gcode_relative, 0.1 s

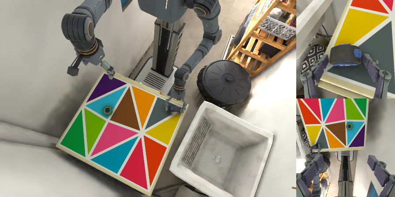R 608 9 475, 0 0 -100, 0 -100 0, 106. L 451 331 24, 63 27 -73, 39 -92 0, 87. Camera 808 333 1090, -30 -16 -94, -51 86 1

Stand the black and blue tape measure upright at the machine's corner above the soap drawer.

T2 G91 G1 X0.0 Y0.0 Z0.0 A0.0 B0.0 C0.0 S106.0
